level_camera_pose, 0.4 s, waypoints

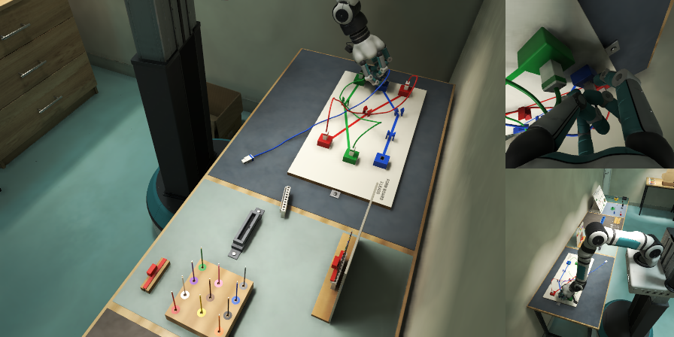R 421 749 1105, 56 79 -27, 72 -62 -32, 20, tips 0 29 98, 22 -7 146, 6 -10 116, -5 -11 115, -22 -7 146. Base. Camera 1582, -1 73 68, 100 1 0
R605687526556579473572438468020t500500500i500500500m500500500r500500500l500500500 B500500500

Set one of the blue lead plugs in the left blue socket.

R605686526556578472571438468024t500499502i500500501m485498485r514497483 B499500500
